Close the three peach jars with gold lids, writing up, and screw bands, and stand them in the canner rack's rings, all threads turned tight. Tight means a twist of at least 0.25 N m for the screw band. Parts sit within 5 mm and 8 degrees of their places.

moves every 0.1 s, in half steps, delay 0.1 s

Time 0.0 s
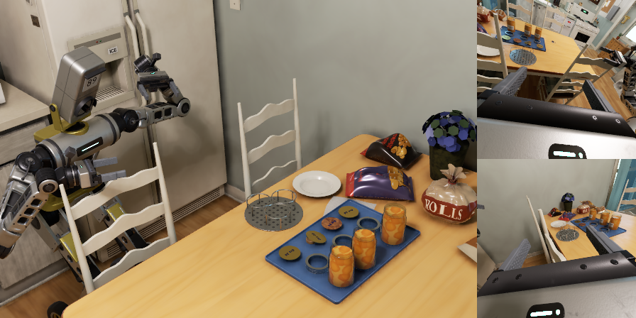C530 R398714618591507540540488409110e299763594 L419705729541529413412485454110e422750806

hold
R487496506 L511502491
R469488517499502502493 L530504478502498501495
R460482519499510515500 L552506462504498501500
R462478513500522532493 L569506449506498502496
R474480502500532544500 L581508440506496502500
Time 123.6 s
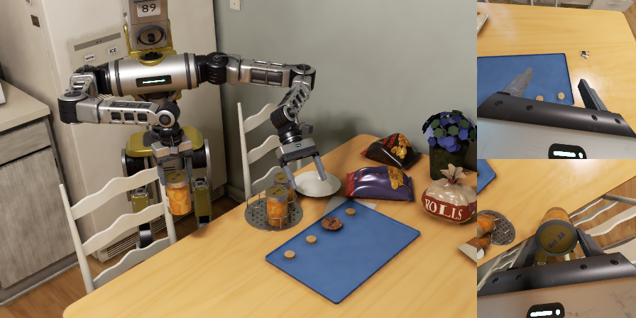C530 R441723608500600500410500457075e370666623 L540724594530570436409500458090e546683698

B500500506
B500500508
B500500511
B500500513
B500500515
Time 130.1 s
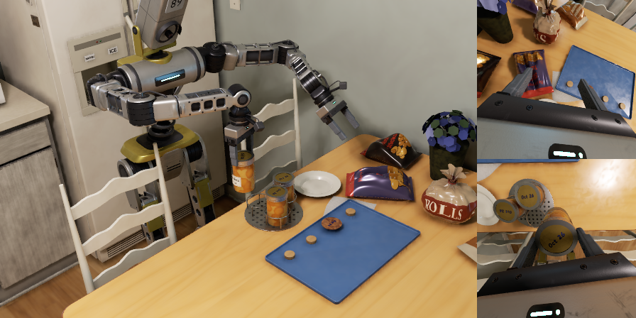C530 R492723635500600500443500418075e423666613 L585724672558570459442500418090e538683765

B500500516
B500500515
B500500514
B500500513
B500500511
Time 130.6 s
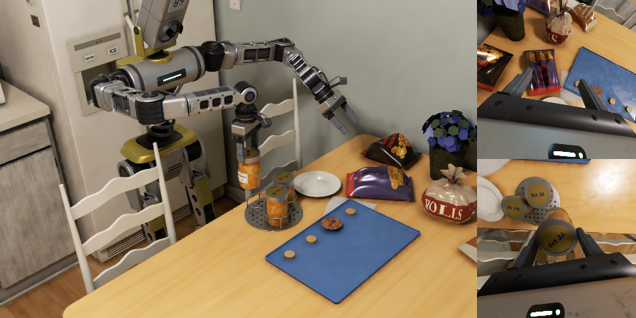C530 R497723639500600500448500414075e429666613 L587724682560570463447500415090e535683772

B500500508
B500500505
B500500503
B500500502
B500500504
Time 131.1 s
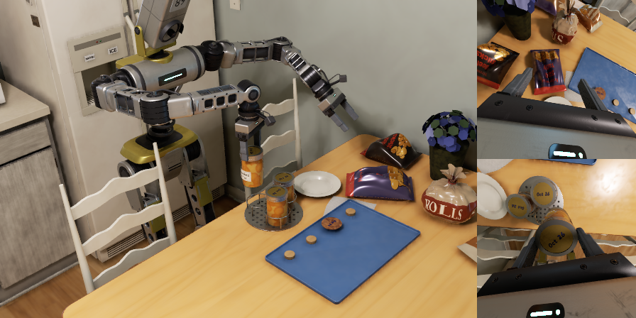C530 R499723642500600500451500413075e432666614 L588724687562570465450500413090e533683776

B500500507
B500500511
B500500513
B500500515
B500500516
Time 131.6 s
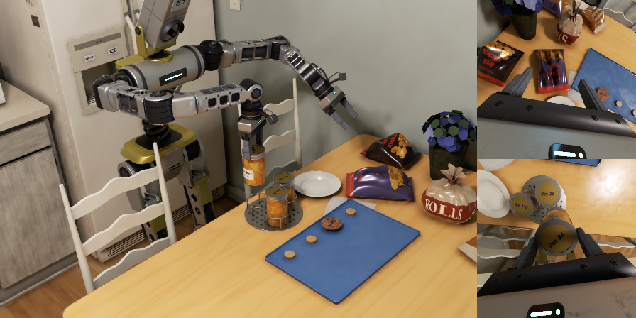C530 R501723644500600500453500411075e435666614 L589724693563571467453500412090e531683779

B500500516
B500500514
B500500512
B500500509
B500500506
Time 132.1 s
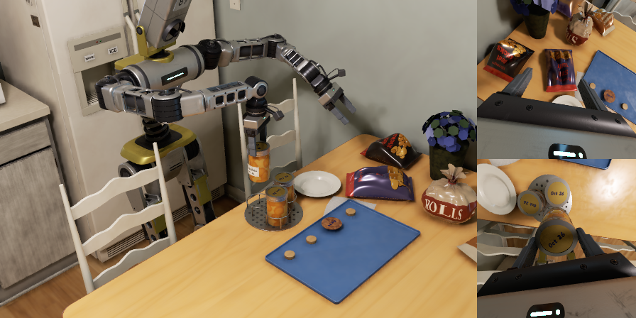C530 R505723649500600500458500409075e441666615 L590724702564570470457500409090e527683786

hold
hold
R499498502
R494508513
R491522522
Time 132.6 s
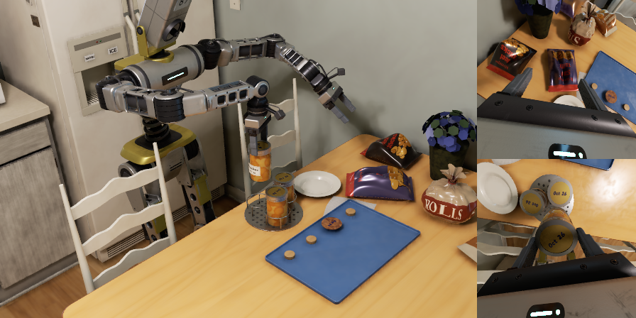C530 R505724650500600500459500409075e442666616 L590724704565570471458500409090e527683787

R490548524
R492568518
R494572513
R496562507
R496544505
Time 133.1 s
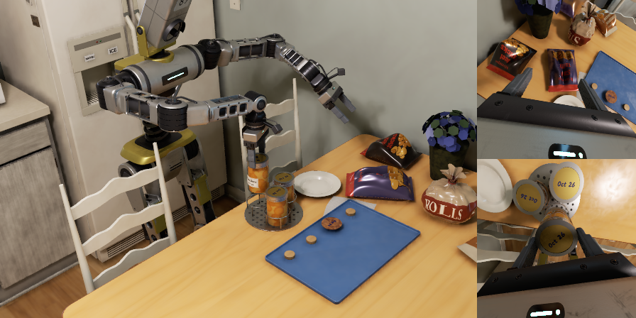C530 R503740655500600500459500409075e443673616 L590724704565571471458500409090e527683787

R497528503
R499510502
hold
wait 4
R501498498
R499502496
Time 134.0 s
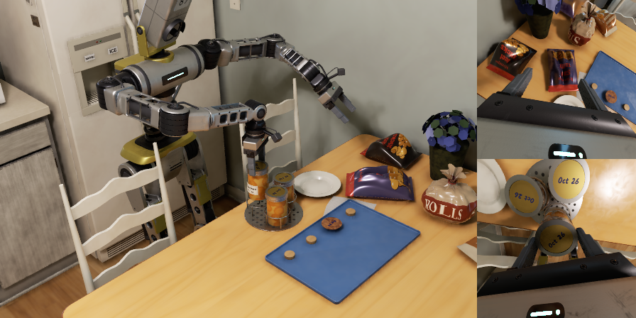C530 R503746656500600500459500409075e444677617 L590724704565571471458500409090e527683787

R499510496
R499514496
R499520497
R500526500
R499532502
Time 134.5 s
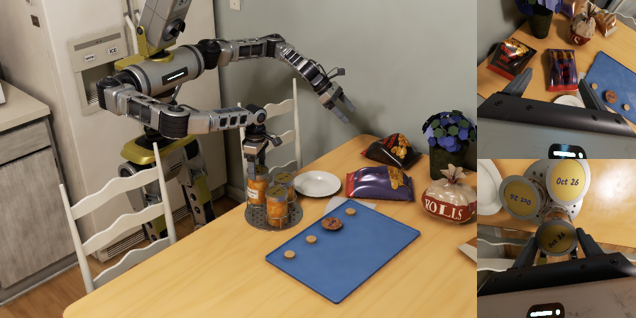C530 R503750654500600500459500409075e443679617 L590724704565571471458500409090e527683787

R499532502
R500528500
R500522500
R500514500
R499510502
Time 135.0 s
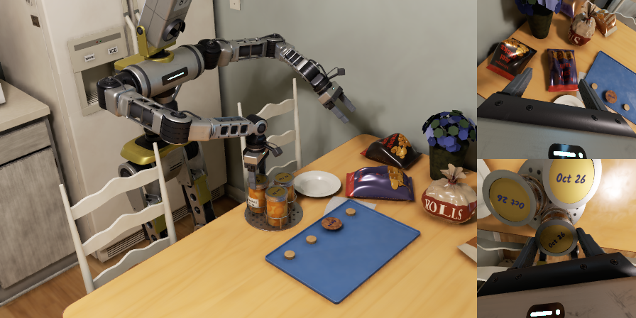C530 R503759654500600500459500409075e444684618 L590724704565571471458500409090e527683787

hold
hold
R498502499500500500511
hold
hold
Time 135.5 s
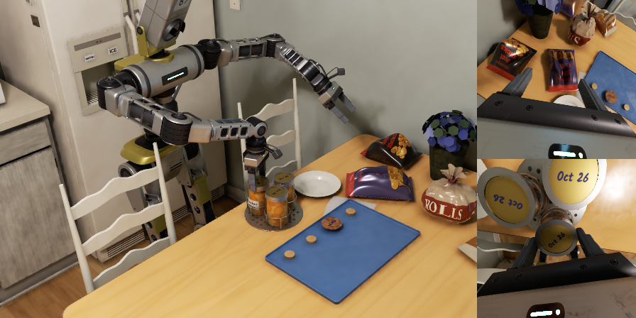C530 R503761655500600500459500409080e444685619 L590724704565570471458500409090e527682787

hold
R500498500
R500480500
R500460500
R494444500497498495500
R485434501496492486504
